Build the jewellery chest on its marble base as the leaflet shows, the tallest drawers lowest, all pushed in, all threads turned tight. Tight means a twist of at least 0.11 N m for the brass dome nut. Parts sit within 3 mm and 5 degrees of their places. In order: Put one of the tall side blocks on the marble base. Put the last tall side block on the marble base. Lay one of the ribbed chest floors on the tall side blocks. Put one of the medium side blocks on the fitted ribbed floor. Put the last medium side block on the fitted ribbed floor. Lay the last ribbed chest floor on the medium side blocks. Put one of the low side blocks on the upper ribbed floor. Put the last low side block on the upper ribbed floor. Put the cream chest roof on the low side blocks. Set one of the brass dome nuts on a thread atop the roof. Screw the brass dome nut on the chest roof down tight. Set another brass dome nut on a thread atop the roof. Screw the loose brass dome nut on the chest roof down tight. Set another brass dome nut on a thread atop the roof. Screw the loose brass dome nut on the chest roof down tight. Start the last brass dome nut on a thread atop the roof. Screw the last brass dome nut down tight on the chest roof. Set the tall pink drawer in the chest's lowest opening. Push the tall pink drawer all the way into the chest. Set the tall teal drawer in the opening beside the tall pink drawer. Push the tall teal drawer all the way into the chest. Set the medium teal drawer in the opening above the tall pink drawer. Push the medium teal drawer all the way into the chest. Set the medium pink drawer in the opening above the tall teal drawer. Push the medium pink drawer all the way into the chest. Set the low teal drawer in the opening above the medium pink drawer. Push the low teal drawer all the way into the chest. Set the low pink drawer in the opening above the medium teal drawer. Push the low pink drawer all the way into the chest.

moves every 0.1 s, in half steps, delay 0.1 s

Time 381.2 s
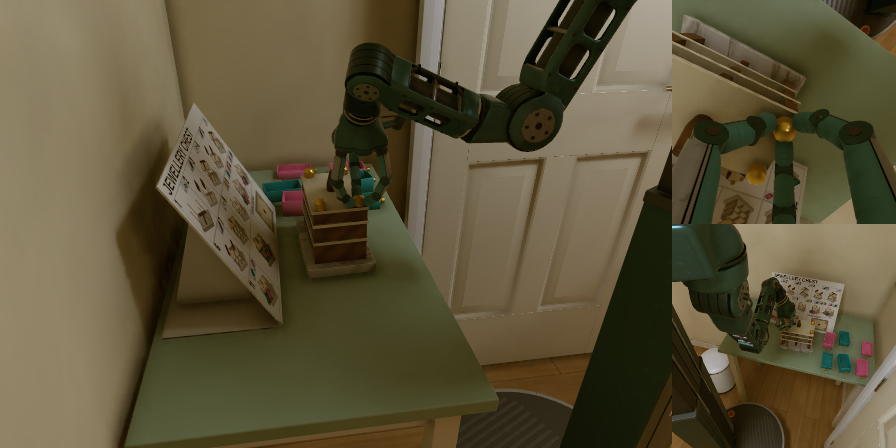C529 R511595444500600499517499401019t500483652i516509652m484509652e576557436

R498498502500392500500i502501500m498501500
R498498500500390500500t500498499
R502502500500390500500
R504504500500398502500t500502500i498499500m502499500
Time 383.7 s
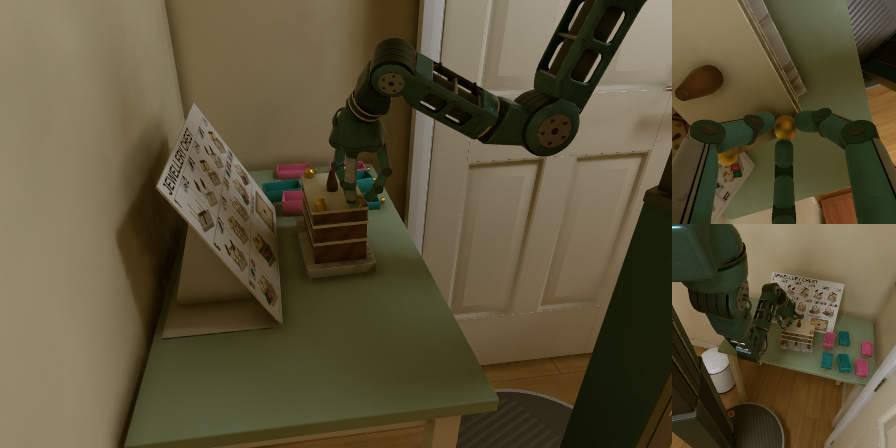C529 R510594444501600500575499434023t500481652i517510652m482510652e585560439

R502502500500436502500t500504500i502501501m504498500
Rt500504500
Rt500501500i500500501m501500500
R502502500500508500500t500504498i494496498m505497497
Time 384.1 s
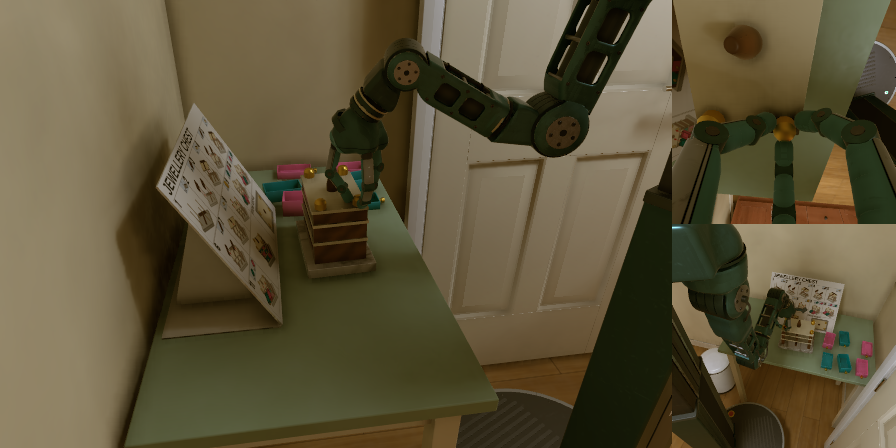C529 R511595444500600500597500477021t500483653i518510652m484509653e589561441

R500500502500546500500t500508495i488493494m511494494
R498498502500586500500t500511494i486492492m514492492
R498496502500606500500t500511494m514492492
R500496500500608500500t500511495i487492493m515491492
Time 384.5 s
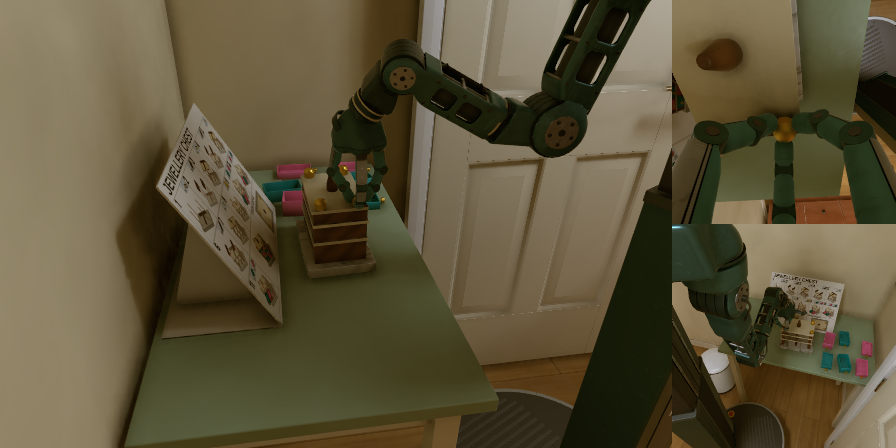C529 R511595444500600500585500447017t500484651i515509651m485509652e587561440

R500498500500608500500
R502498498500602500500t500508496i490494495m511494494
R502498498502566500500t500503499i497498499m504498499
R500498498502518500500t500499500i501500500m499500500
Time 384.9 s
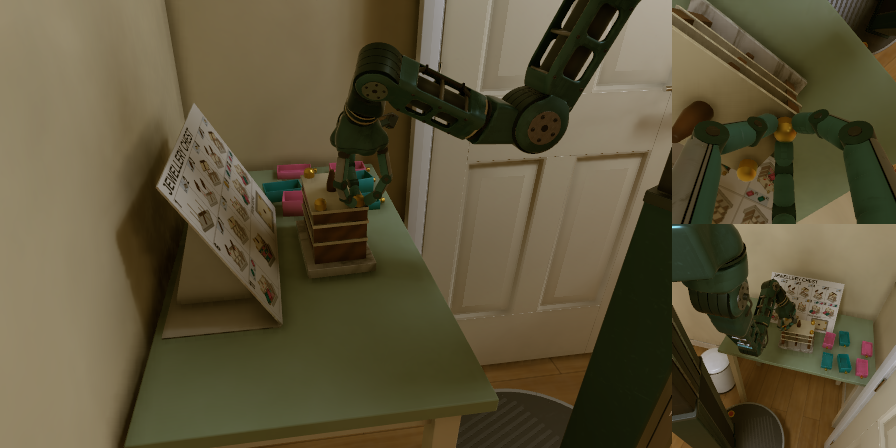C529 R511595444500600499523499403016t500485652i515509651m485508651e577557437

R500496500500458500500t500499500i501501500m499501500
R498496502498412500500t500498499i501501499m498501499
R498496502500392500500
R498498500500390500500m499501500
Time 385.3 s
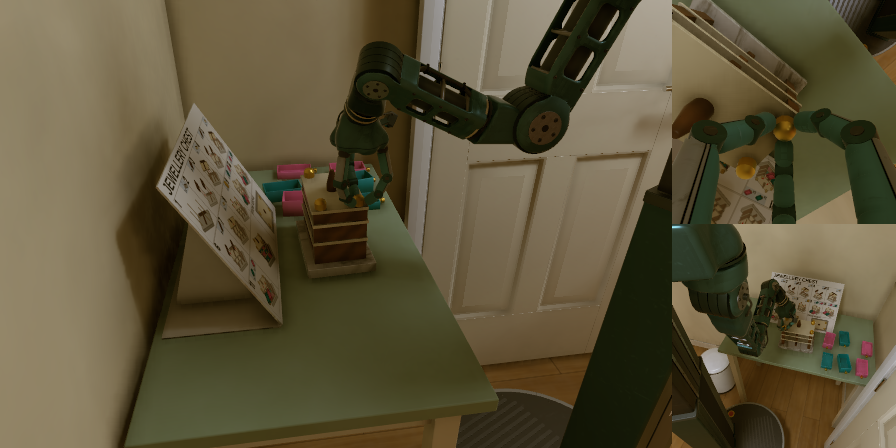C529 R511595444500600499543499410021t500482652i517510652m484509652e580558437

R502502500500392500500
R504504500500398502500t500500501i500500501m500500501
R502504500500436502500t500502501i503501501m502499501
Rm503498501
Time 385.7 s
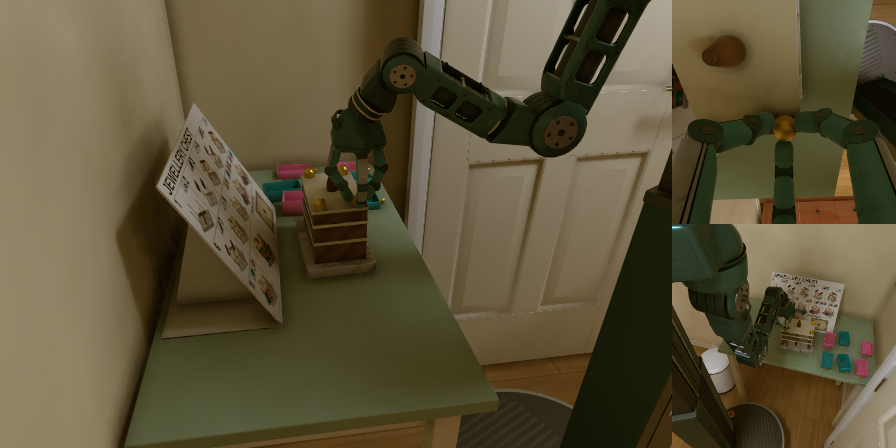C529 R511595444501600500594499467022t500481651i517510651m483510652e589561440

Rt500504501i502501501m504498501
R502500500500508500500t500499500m501499499
R500500502500544500500t500503498i495497498m505497497
R498498502500586498500t500507496i490494495m509495494
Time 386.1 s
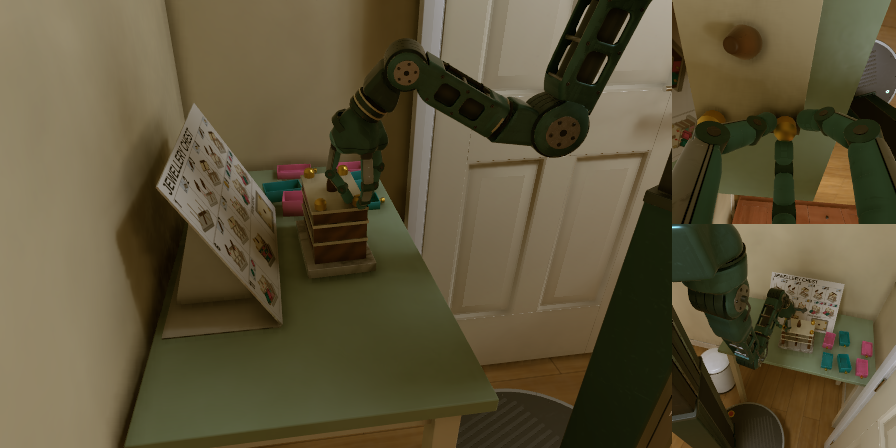C529 R511595444500600500597500476022t500483653i520511652m484509653e589561441

R498496502500606500500t500507497i492495496m508496496
R500498502500610500500t500507497m509495496
R500498500500608500500t500508497i493496497m510494495
R502498500502602500500t500506497i494496497m508495496
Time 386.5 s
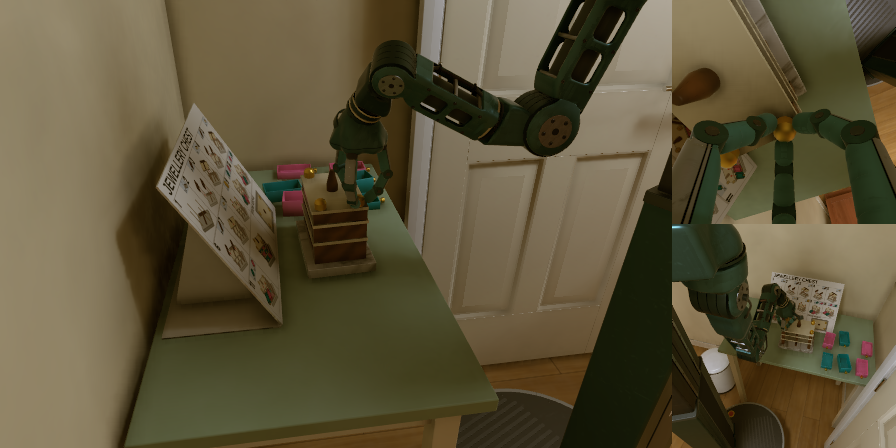C529 R511595444500600499558499418018t500484652i516509651m485509652e583559438

R502498500502564500500t500502499i498499499m503498499
R500498500500518500500t500499500i501500500m499500500
R500498500500460500500t500499500i501501500m498501500
R500496502500414500500t500498500i502501500m498501500
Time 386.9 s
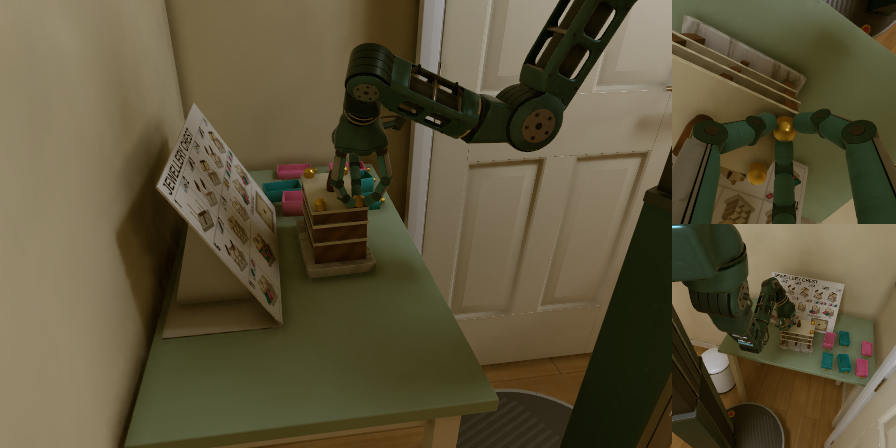C529 R511595444500600500514500401019t500483652i516509651m485509652e576557436

R498496502500392500500
R498498500500390500500
R502502500500390500500t500498500i499500500m499501500
R504504498500396502500t500502500i501500501m502499500
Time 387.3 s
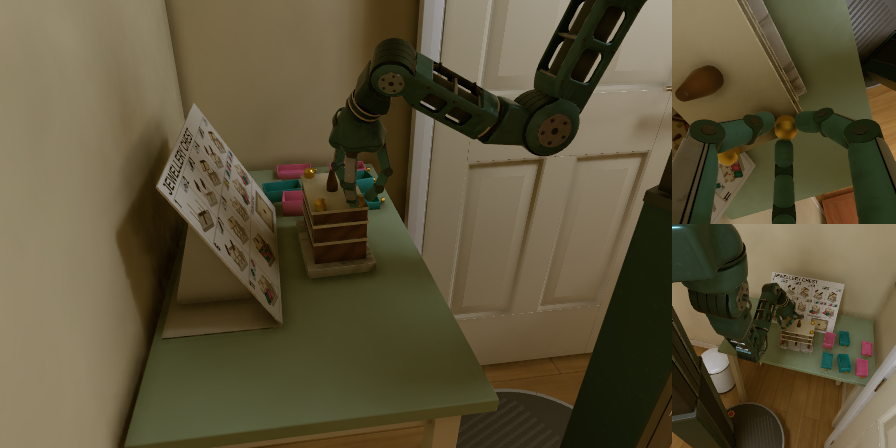C529 R510594444501600500575499433023t500481652i518510651m483510652e585560439

R502502500500434502500t500504500i499499501m504498500
Ri498499501
R502502500t500499500m501500500
R502502500500510500500t500499500i497498501
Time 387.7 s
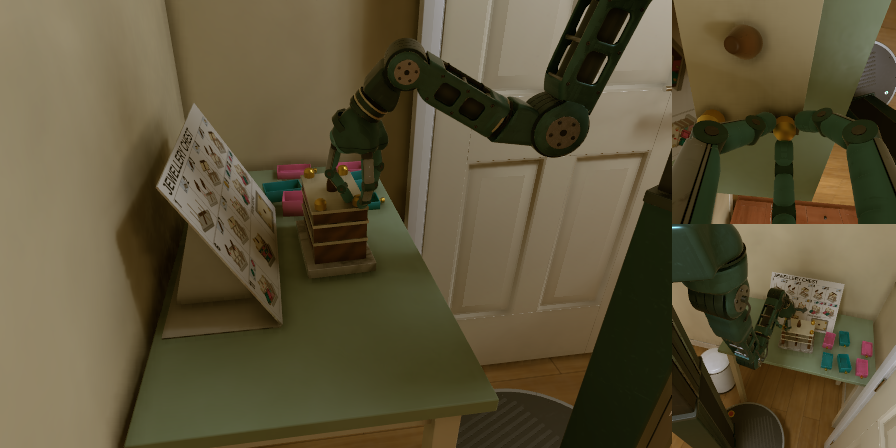C529 R511595444500600500597500477021t500483653i517510652m484509653e589561441

R500500502500546500500i497498501
R498498502500586498500i496498500
R496498500500606500500
R498498500500608500500t500505498i493496497m508496497
